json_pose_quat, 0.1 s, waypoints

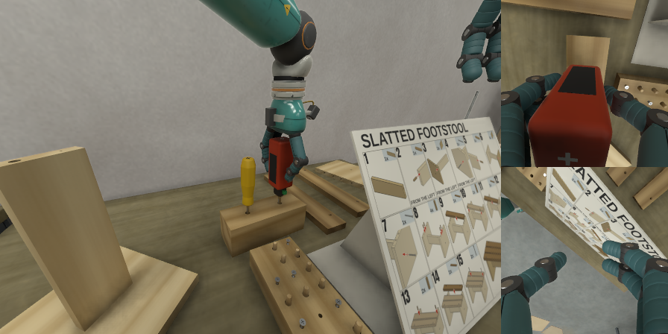R 418 -274 1100, 0 -1 -100, 94 -35 0, 39, tips 0 -29 145, 12 27 147, -12 28 147. L 558 -67 917, 8 -1 -100, -89 -46 -6, 41, tips 0 26 143, 12 -32 147, -12 -32 147. Base. Head 0 22. Camera 201 0 1069, 93 0 -38, 0 -100 0
{"right": {"position": [0.418, -0.274, 1.100], "rotation": [0.004, 0.821, 0.571, -0.005], "gripper": 0.039, "thumb": [0.000, -0.029, 0.145], "index": [0.012, 0.027, 0.147], "middle": [-0.012, 0.028, 0.147]}, "left": {"position": [0.558, -0.067, 0.917], "rotation": [0.017, -0.853, 0.520, -0.034], "gripper": 0.041, "thumb": [0.000, 0.026, 0.143], "index": [0.012, -0.032, 0.147], "middle": [-0.012, -0.032, 0.147]}, "base": [0.000, 0.000, 0.000], "head": [0.002, 0.385]}

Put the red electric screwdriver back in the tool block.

{"right": {"position": [0.418, -0.274, 1.101], "rotation": [0.003, 0.823, 0.568, -0.002], "thumb": [0.000, -0.030, 0.145], "index": [0.012, 0.028, 0.147]}, "left": {"position": [0.558, -0.067, 0.918], "rotation": [0.019, -0.856, 0.516, -0.031], "gripper": 0.061, "thumb": [0.000, 0.039, 0.145], "index": [0.012, -0.039, 0.147], "middle": [-0.012, -0.039, 0.147]}, "head": [0.015, 0.385]}
